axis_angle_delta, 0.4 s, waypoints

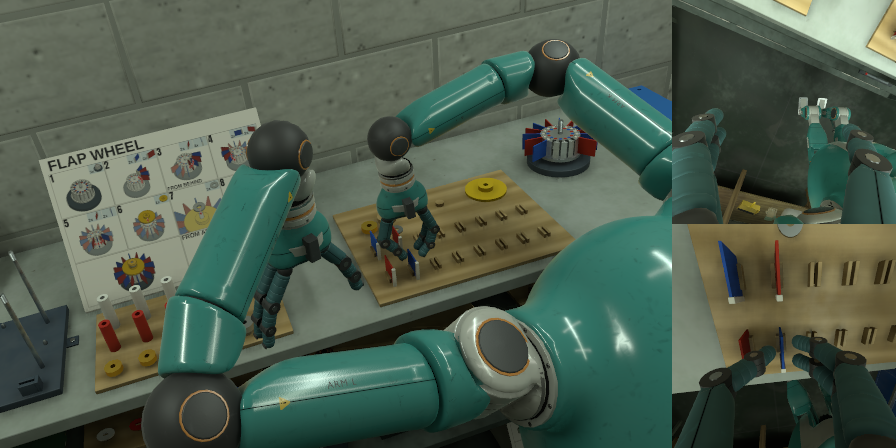R 464 25 59, -3 -9 -100, -31 -94 9, 17, tips 0 -18 146, 12 17 147, -12 17 146. L 311 318 208, 0 0 -100, 0 -100 0, 126, tips 0 75 145, 12 -74 147, -12 -74 147. Base. Camera -270 594 777, 71 -41 -57, -57 -81 -13

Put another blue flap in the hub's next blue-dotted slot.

right position: 0.0 0.0 -1.2; rotation: -0.38 -0.92 -0.02 0.1; gripper: 1.0; thumb: 0.0 0.5 0.0; index: 0.0 -0.5 0.0; middle: 0.0 -0.4 0.0
left position: 0.0 0.0 0.0
base: 0.0 0.0 0.0
